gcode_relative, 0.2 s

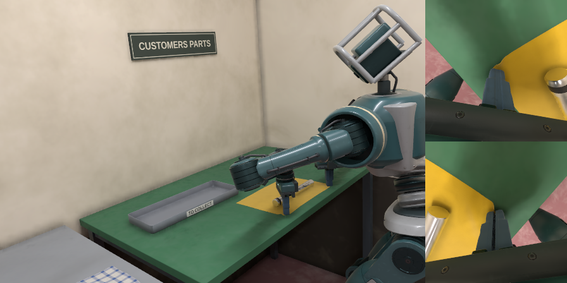R 305 -172 13, 1 0 -100, -72 -69 -1, 1. L 312 169 13, 0 1 -100, 69 -72 0, 0. Base. Camera -351 1195 571, 68 -70 -22, -73 -68 -10

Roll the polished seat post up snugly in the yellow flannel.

T1 G91 G1 X0.0 Y0.0 Z0.0 A0.0 B0.0 C0.0 S0.0
T2 G91 G1 X-0.4 Y0.6 Z3.9 A0.0 B0.0 C0.0 S0.2
